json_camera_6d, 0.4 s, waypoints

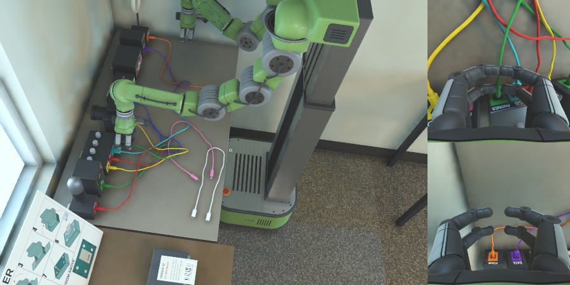R -119 -471 1839, -8 56 82, -11 82 -57, 18, tips 18 -17 131, 18 17 131, -18 17 131, -18 -17 131. L -333 13 1555, -10 75 65, -9 65 -76, 0, tips 18 5 129, 18 -4 129, -18 -10 128, -18 10 128. Base. Camera 1337, 8 -56 -82
{"right": {"position": [-0.119, -0.471, 1.839], "rotation": [0.990, 0.138, 0.004, -0.111, 0.816, -0.567], "gripper": 0.018, "thumb": [0.018, -0.017, 0.131], "index": [0.018, 0.017, 0.131], "middle": [-0.018, 0.017, 0.131], "ring": [-0.018, -0.017, 0.131]}, "left": {"position": [-0.333, 0.013, 1.555], "rotation": [0.991, 0.133, -0.009, -0.093, 0.645, -0.758], "gripper": 0.000, "thumb": [0.018, 0.005, 0.129], "index": [0.018, -0.004, 0.129], "middle": [-0.018, -0.010, 0.128], "ring": [-0.018, 0.010, 0.128]}, "base": [0.000, 0.000, 0.000]}

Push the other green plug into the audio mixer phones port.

{"right": {"position": [-0.120, -0.471, 1.840], "rotation": [0.990, 0.138, 0.004, -0.111, 0.816, -0.567], "gripper": 0.017, "thumb": [0.018, -0.017, 0.131], "index": [0.018, 0.017, 0.130], "middle": [-0.018, 0.017, 0.131], "ring": [-0.018, -0.017, 0.130]}, "left": {"position": [-0.345, 0.009, 1.552], "rotation": [0.991, 0.136, -0.006, -0.093, 0.645, -0.759], "gripper": 0.000, "thumb": [0.018, -0.014, 0.114], "index": [0.018, 0.024, 0.103], "middle": [-0.018, 0.018, 0.104], "ring": [-0.018, -0.019, 0.105]}, "base": [0.000, 0.000, 0.000]}
